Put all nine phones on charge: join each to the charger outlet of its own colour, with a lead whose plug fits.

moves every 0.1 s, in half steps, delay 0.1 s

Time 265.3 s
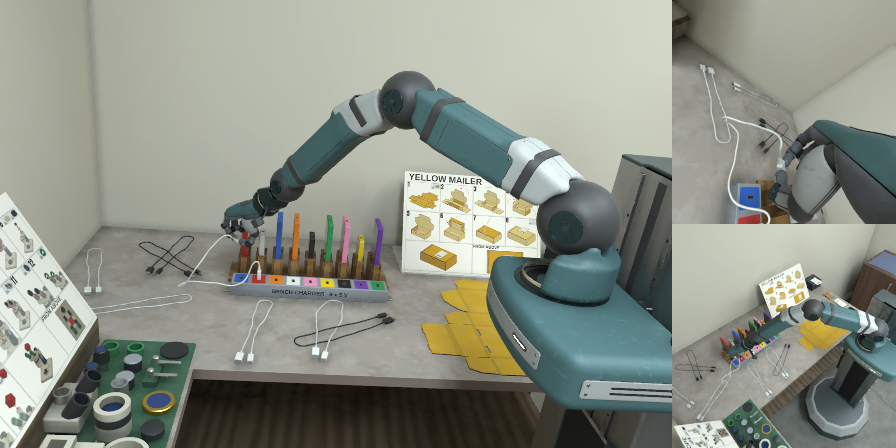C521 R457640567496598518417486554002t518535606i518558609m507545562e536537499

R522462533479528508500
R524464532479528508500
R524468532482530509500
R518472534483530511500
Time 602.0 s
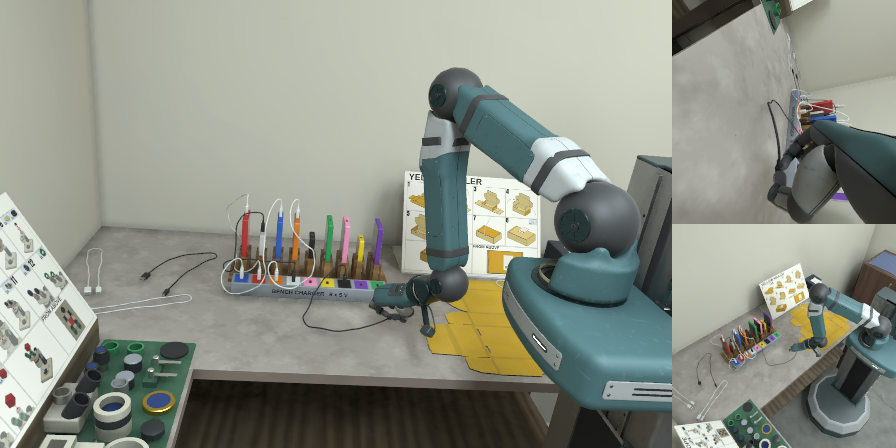C521 R548664535514584552409490540001t518534607i519554609m507546561e560534512

R482480509475522514500
R481480508475522514500m500499501
R483480507477522513500
R483480507477522513500
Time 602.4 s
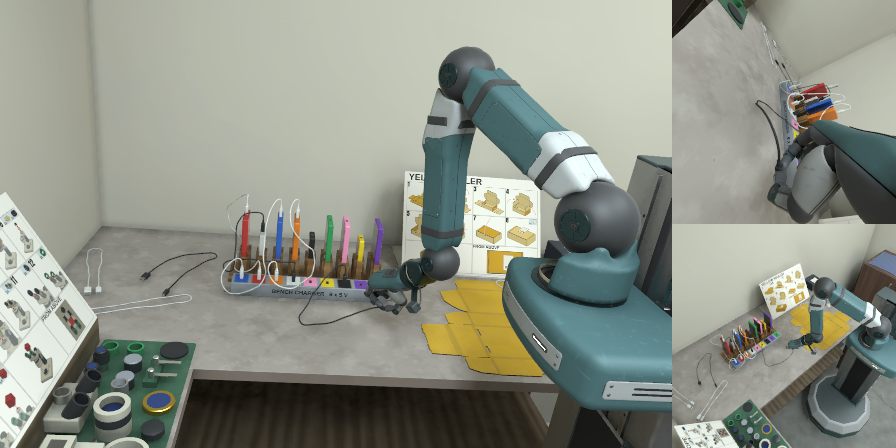C521 R544660537511594533418489557001t518534607i519554609m507546562e562524508

R484480509477524513500
R484480509479524513500
R483482507481522512500
R490490503487514506500
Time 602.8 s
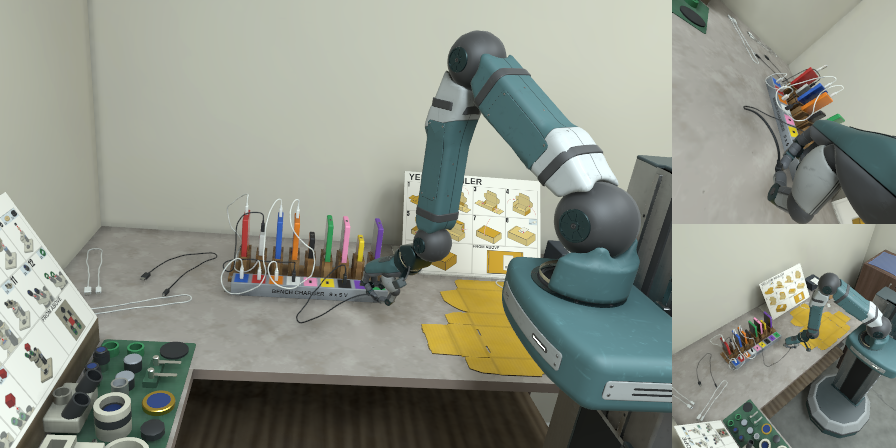C521 R541656538506599515431493572001t518534607i519554609m507545562e565518505

R496496501
hold
hold
R501510498509490495500t500510494i502487491
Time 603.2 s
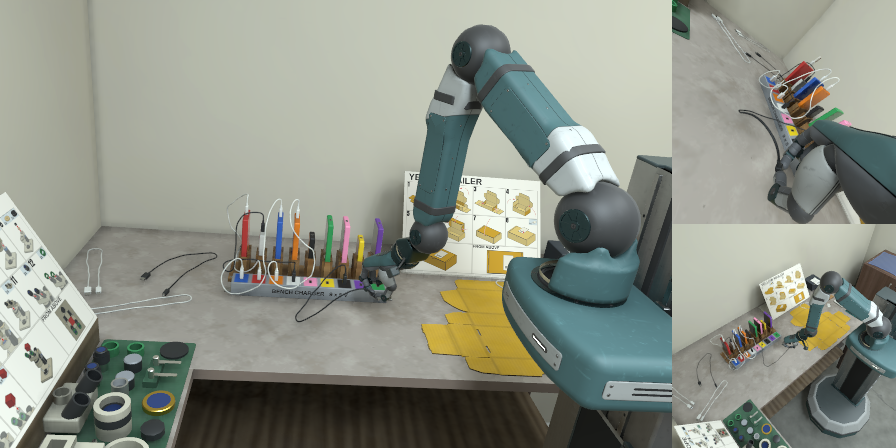C521 R539655538504599509436495576001t518534607i519554609m507545562e565516504

R503520497516478491500t500508496i502489493
R505524496519476488500t500506497i501490494
R505524494519476488500t500505497i501491494
R505524494521476487500t500504498i501492495
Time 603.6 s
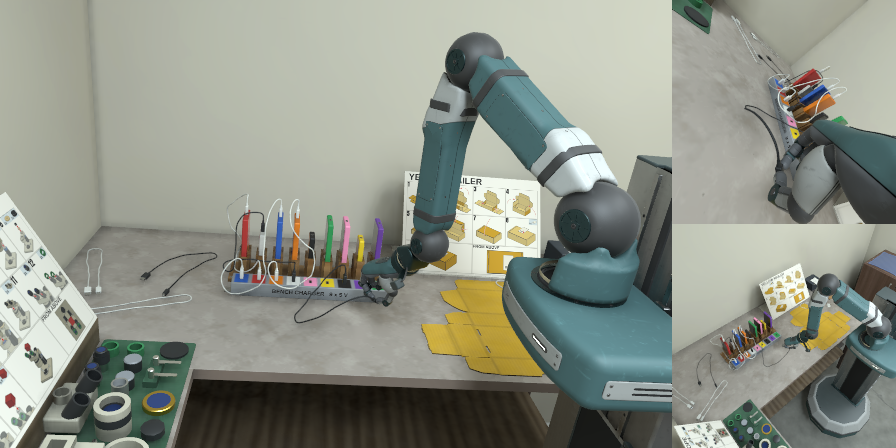C521 R540658538508598520426492567001t518534607i520553609m507545562e563520506

R505524494521476487500i498493495
R505526494521476487500t501504498i502493495
R505526494521476487500t501503498m500500501
R505526494521478487500
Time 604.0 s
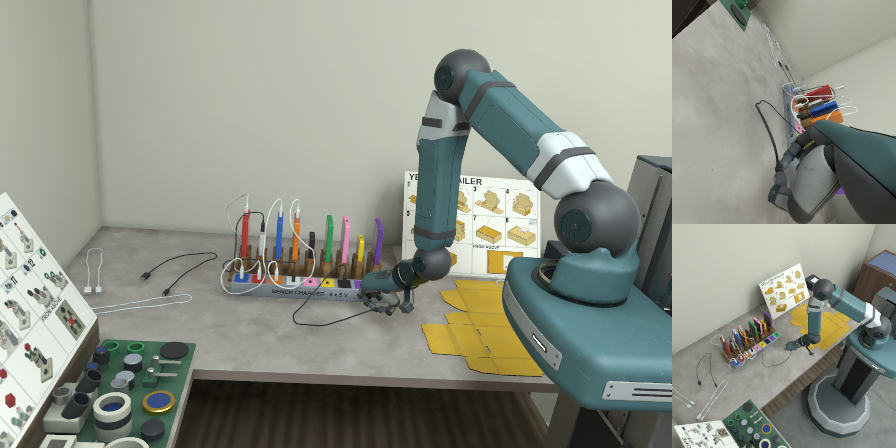C521 R541663537512592537415491551001t517533607i519553609m507545562e560528509

R505526494521478487500t500503498m500500502
R505526494521478487500
R505526494523478487500i500494496
R505528494523480487500m500499501
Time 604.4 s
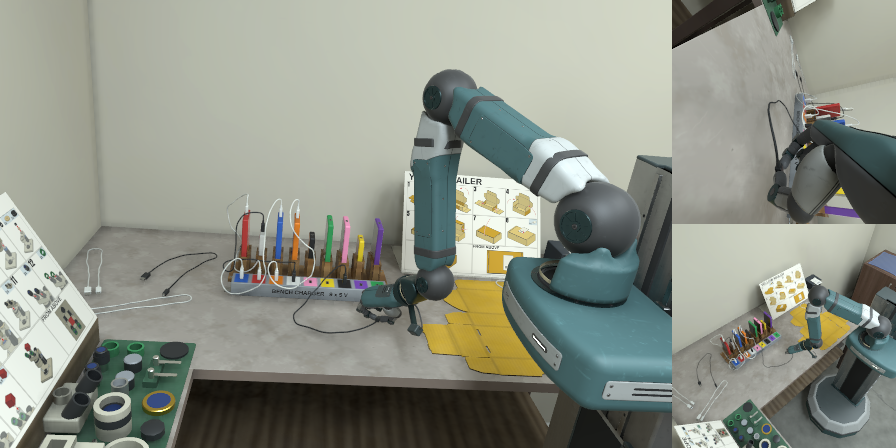C521 R542669537513584553406493535001t518533607i520553609m507545564e557537511

R505532494524482489500
R503534497524484491500
R501530498521488494500t500502499i501495497
R499516498512494499500t500501500i500498499
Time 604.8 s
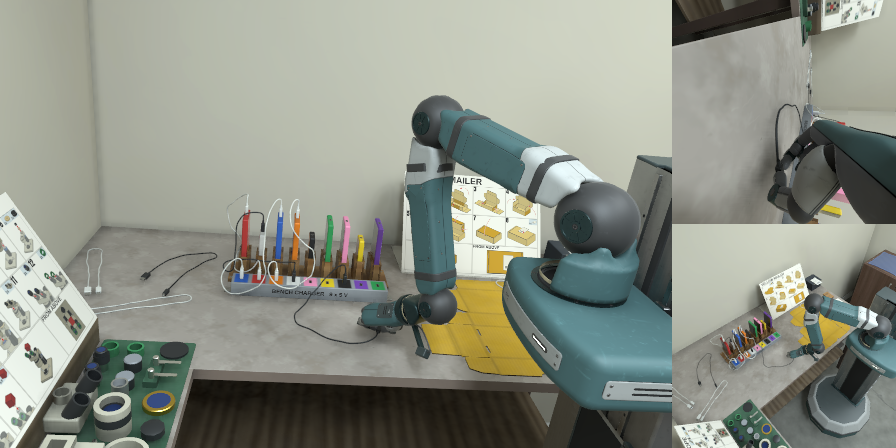C521 R543675537511571569402497520001t518533607i519554609m507544565e554550514

R499506498504498499500t500499500i500501500
R500500500t500497500i500503500
hold
hold
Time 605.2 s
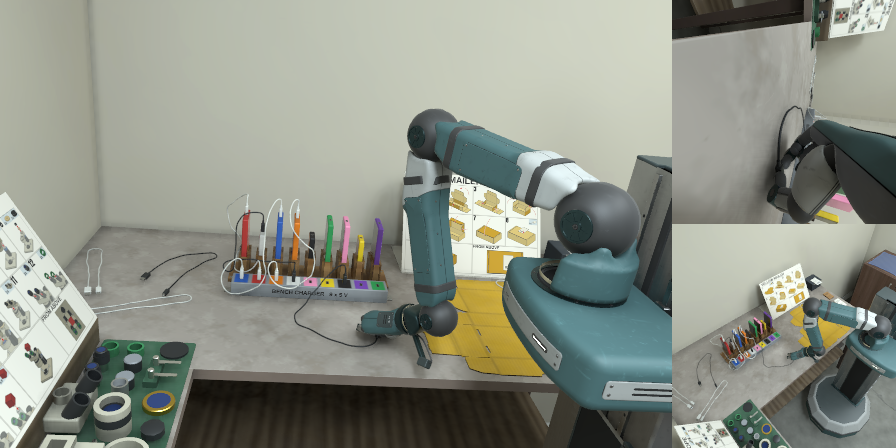C521 R543677537510567573401497516002t518532608i519555609m507544565e553554514

Rt500501500i500504500m500500501
R500504500494504502500t500504499i500503499m500500505
R500508500490506503500t500506499i501494499m500499509
R500504500492504502500t500506499i500494499
